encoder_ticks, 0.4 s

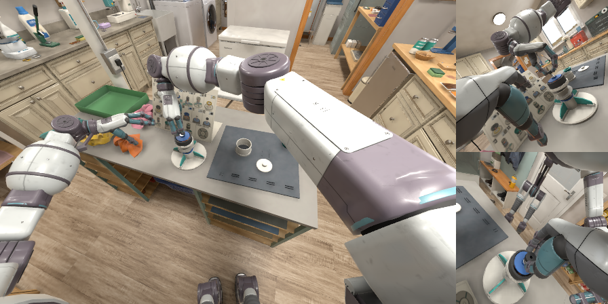R joints 101 -5 -100 47 122 -104 -127, 686 156 208, -1 -2 -100, -100 -1 1, 21, tips 22 35 153, 34 78 155, 9 76 154. L joints 40 46 -14 79 117 -69 -75, 717 345 174, 22 -55 -80, -31 74 -60, 119, tips 21 14 152, 30 -130 154, 6 -130 154. Torso joints 532. Base. Head -6 52. Camera 148 -8 701, 61 -7 -79, -11 -99 0
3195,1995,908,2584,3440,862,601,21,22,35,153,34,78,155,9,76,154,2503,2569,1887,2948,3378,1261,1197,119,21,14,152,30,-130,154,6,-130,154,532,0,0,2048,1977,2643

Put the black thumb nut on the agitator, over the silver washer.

3169,1991,942,2574,3395,850,606,6,25,56,147,32,64,151,8,68,151,2504,2570,1887,2949,3379,1261,1197,119,21,14,152,30,-130,154,6,-130,154,532,0,0,2048,1977,2643
